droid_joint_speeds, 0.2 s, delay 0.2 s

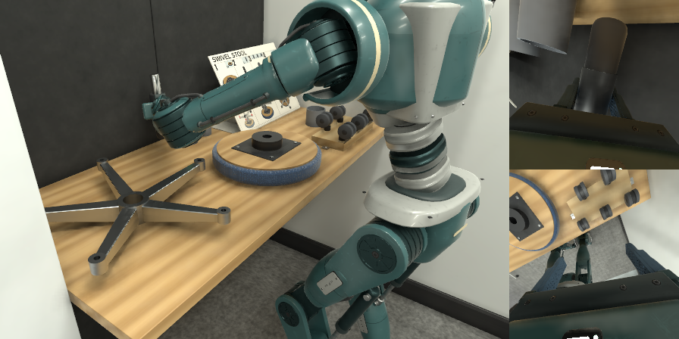R joints -5 119 30 129 -53 88 -132, 297 -283 344, 0 0 -100, 0 -100 0, 110. L joints 54 36 -65 66 -148 9 -145, 725 218 127, 89 -34 -30, 34 94 -4, 49. Torso joints 400. Base. Camera -375 756 507, 68 -58 -45, -65 -76 1

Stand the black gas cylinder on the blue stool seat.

[0.00, 0.01, 0.01, -0.01, 0.01, 0.01, 0.00, 0.00, 0.54, 0.18, -0.40, 0.36, 1.52, 0.86, -0.21, 0.65, -0.005, 0.000, 0.000, 0.00]
